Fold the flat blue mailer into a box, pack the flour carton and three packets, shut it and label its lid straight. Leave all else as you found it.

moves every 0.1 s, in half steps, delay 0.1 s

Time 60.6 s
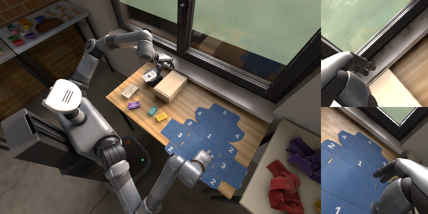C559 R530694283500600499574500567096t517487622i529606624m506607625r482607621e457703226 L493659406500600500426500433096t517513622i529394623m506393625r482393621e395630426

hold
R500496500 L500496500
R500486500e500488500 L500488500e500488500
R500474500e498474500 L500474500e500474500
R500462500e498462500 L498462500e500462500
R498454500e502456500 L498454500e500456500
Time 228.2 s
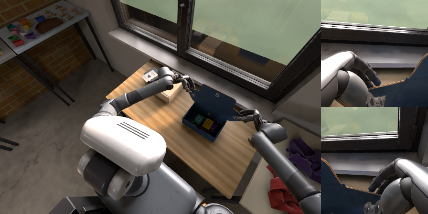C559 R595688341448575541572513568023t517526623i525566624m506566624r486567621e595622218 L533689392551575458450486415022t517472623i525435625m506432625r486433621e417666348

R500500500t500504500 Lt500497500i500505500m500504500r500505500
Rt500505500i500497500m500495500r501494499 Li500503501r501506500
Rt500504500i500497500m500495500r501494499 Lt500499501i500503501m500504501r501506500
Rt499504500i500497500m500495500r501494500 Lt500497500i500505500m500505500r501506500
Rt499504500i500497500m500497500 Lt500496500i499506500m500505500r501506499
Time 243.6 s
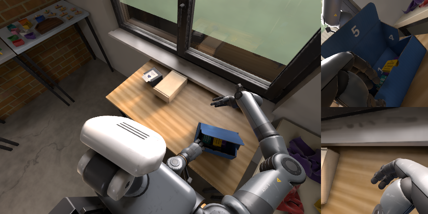C559 R566696370413549506542565563066t517506623i527588625m506588625r484588621e584634263 L536711301525590536429543444030t517477623i526430625m506430624r485429621e423692302

L575504499496450481500e610498447
L546502499499470489500e571494476
L516500500e526496497
hold
hold
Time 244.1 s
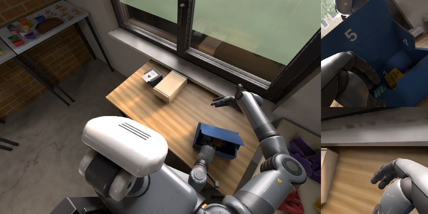C559 R566696369413549507542565563066t517506623i527588625m506588625r484588621e584634262 L550712301523587543458548423030t517477623i526430625m506430624r485429621e444692291

L499500498500500500500
hold
R502500499 L500500500
R502500499
hold
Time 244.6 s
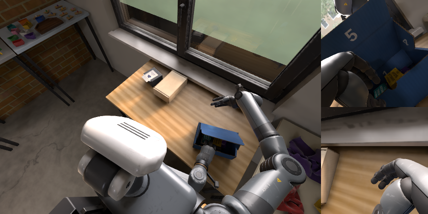C559 R566696370413549506542565563066t517506623i527588625m506588625r484588621e584634263 L550712301523587543458548423030t517477623i526430625m506430624r485429621e444692291

hold
hold
L502520512
L504538523
L504540519
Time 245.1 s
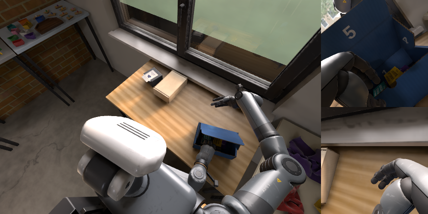C559 R566696369413549506542565563066t517506623i527588625m506588625r484588621e584634262 L550714303523587543458548423030t517477623i526430625m506430624r485429621e444693291

L502532508
L501520502
hold
hold
Lt500497500i500503500m500503500r500502500
Lt500495500i499505500m500505500r500504500
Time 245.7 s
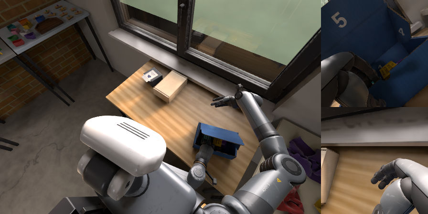C559 R566696369413549506542565563066t517506623i527588625m506588625r484588621e584634262 L551720304523587543458549423030t517477623i526430625m506430624r485429621e444693293

Li499506500r500504500
Lt500496500i499506500m500505500r500504500
Lt500496500i499506500m500505500r500504500
Li499506500m500505500r500504500
Lt500496500i499506500m500505500r500504500
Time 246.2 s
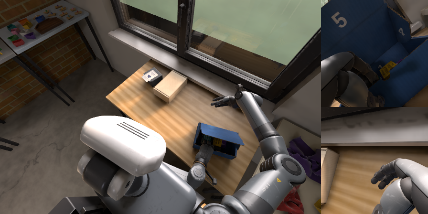C559 R566696369413549506542565563066t517506623i527588625m506588625r484588621e584634262 L551720304523587543458548423015t517470623i525439625m506438625r486436621e444693293

Lt500496500i499506500m500505500r500504500
Lt500496500i499506500m500505500r500504500
Lt500496500i500502499m500505500r500504500
Lt500496500m500505500r500504500
Lt500498500i500505499m500500499r501506500
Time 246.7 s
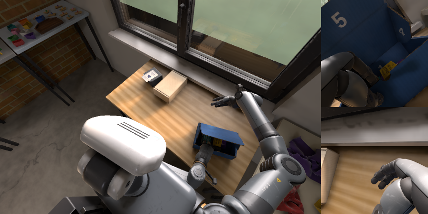C559 R566696369413549506542565563066t517506623i527588625m506588625r484588621e584634262 L551720304523588543458548423004t517465624i524444625m506445625r486442621e444693293

Lt501494498i499508498m500500499r501509500
Lt501490496i499511497m500501499
Lt501488496i499511496m500502499
Lt501487496i499511496m500503499r500503500
Lr500502499
Lr500503499
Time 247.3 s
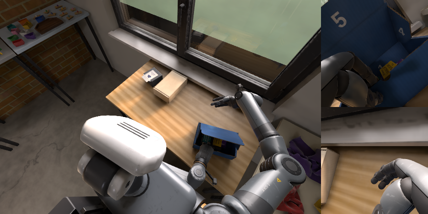C559 R566696369413549506542565563066t517506623i527588625m506588625r484588621e584634262 L551720304523588542458548423000t517464623i524446625m506448623r487450621e444693293

hold
L498500504500502500500
L490500522500506500500
L477500545502512499500
L468500564502516499500
L459502578502520499500
